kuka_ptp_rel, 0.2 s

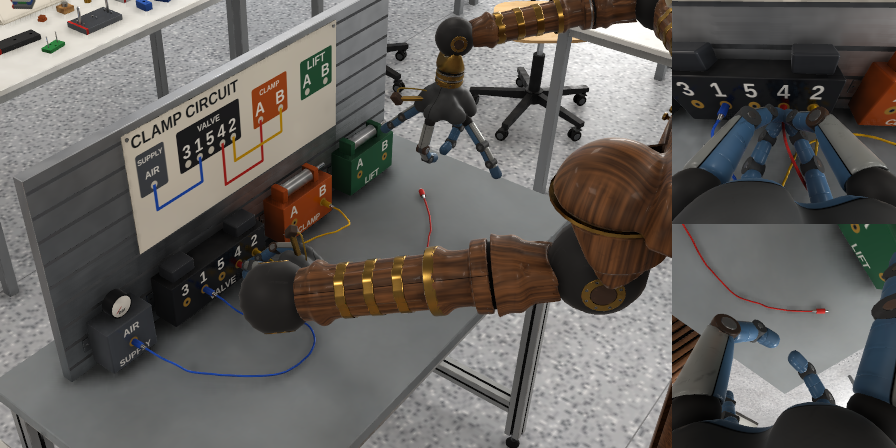R joints 58 90 -100 103 -88 76 -46, 671 -318 167, 0 9 -100, 1 -100 -9, 24, tips 0 -22 163, 146 0 157, 0 22 163, -145 0 158. L joints 32 77 -130 101 -14 -77 -102, 817 139 66, 96 5 -28, 24 -69 68, 0, tips 0 7 177, 9 0 177, 2 -13 178, -9 2 179. Torso joints 400. Base. Camera -216 1160 1286, 49 -62 -61, -78 -63 0

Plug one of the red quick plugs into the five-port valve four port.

R: PTP_REL {A1 1.23, A2 0.43, A3 -0.38, A4 -0.70, A5 -1.31, A6 1.31, A7 -1.64}
R: GRIP(24.6)
L: PTP_REL {A1 -0.04, A2 -0.09, A3 -0.07, A4 -0.02, A5 0.14, A6 0.08, A7 -0.06}
L: GRIP(0.0)
SET_torso({t1 1.6})
